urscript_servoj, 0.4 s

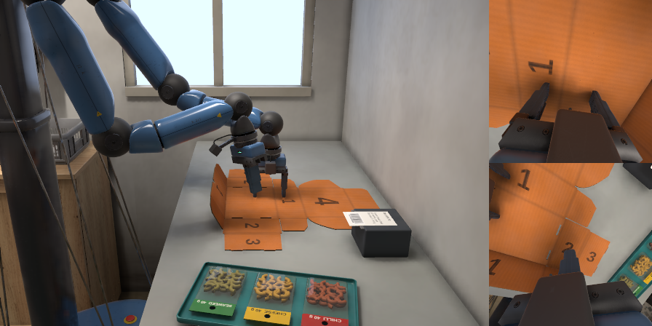R joints -17 12 95 -9 -97 -21, 533 -113 108, 21 -10 -97, 57 -80 20, 0. L joints -16 31 50 0 -81 -74, 583 71 15, 0 0 -100, -100 1 0, 79. Torso joints 752. Base. Camera 493 -1216 568, 1 94 -33, 100 -1 0
servoj([-0.2954, 0.2104, 1.6497, -0.1568, -1.6859, -0.3637]) # right
rq_move(255) # right
servoj([-0.2821, 0.5372, 0.8761, -0.0035, -1.4145, -1.2944]) # left
rq_move(40) # left
set_torso([0.752])
set_base([0.000, 0.000, 0.0000])

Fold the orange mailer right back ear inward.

servoj([-0.1106, 0.5038, 1.1234, -0.0369, -1.5890, -0.0302]) # right
rq_move(252) # right
servoj([-0.2839, 0.5393, 0.8296, -0.0032, -1.3683, -1.2909]) # left
rq_move(38) # left
set_torso([0.751])
set_base([0.000, 0.000, -0.0001])
